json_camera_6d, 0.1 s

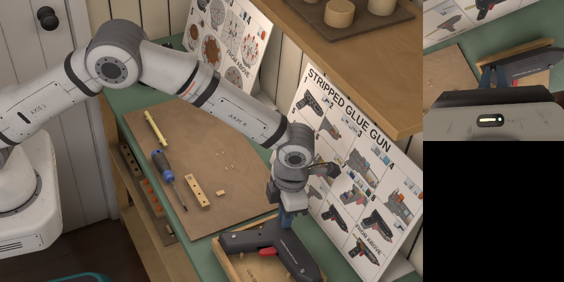R 160 170 1208, 0 72 69, 21 68 -70, 13. Base. Camera 1035, 0 -72 -69
{"arm": {"position": [0.160, 0.170, 1.208], "rotation": [0.977, -0.146, 0.153, 0.211, 0.679, -0.703], "gripper": 0.013}, "base": [0.000, 0.000, 0.000]}

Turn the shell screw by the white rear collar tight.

{"arm": {"position": [0.160, 0.170, 1.208], "rotation": [0.757, -0.451, 0.473, 0.653, 0.527, -0.544], "gripper": 0.013}, "base": [0.000, 0.000, 0.000]}
